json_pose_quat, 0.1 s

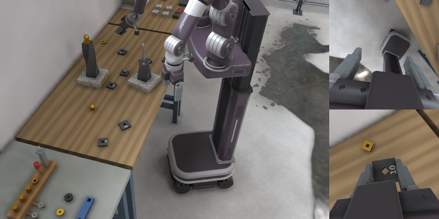R 497 -511 111, 49 -47 -74, -69 -72 -1, 50. L 302 358 322, 1 0 -100, 29 -96 0, 94. Base. Camera 496 1361 1224, -11 -70 -71, -99 14 2
{"right": {"position": [0.497, -0.511, 0.111], "rotation": [0.133, 0.864, -0.349, 0.337], "gripper": 0.050}, "left": {"position": [0.302, 0.358, 0.322], "rotation": [0.000, -0.989, -0.149, -0.003], "gripper": 0.094}, "base": [0.000, 0.000, 0.000]}

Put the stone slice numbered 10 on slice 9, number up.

{"right": {"position": [0.490, -0.456, 0.142], "rotation": [0.126, 0.872, -0.332, 0.337], "gripper": 0.041}, "left": {"position": [0.302, 0.357, 0.323]}}
